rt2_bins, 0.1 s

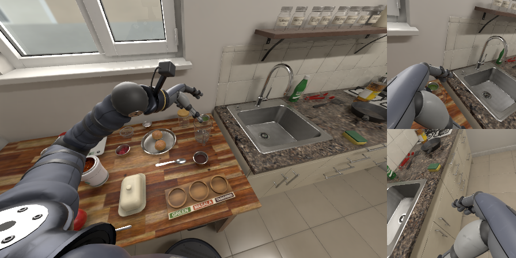R 351 -512 313, 67 47 -58, 46 -87 -18, 96, tips 15 -12 123, 21 106 124, 4 106 125, -13 107 122, -28 104 102. L 490 107 429, 31 -69 -65, -95 -28 -16, 96, tips 15 12 123, 24 -105 124, 6 -106 125, -10 -40 66, -22 -39 60. Base. Head 16 44. Camera 129 23 678, 69 20 -69, 28 -96 0

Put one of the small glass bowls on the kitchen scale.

0 128 128 128 128 128 128 0 128 128 128 128 128 128 128 128 128 128 128 128 128 128 128 131 144 118 128 132 136 0 128 128 128 128 128 128 128 128 128 128 128 128 128 128 128 128 128 128 128 128
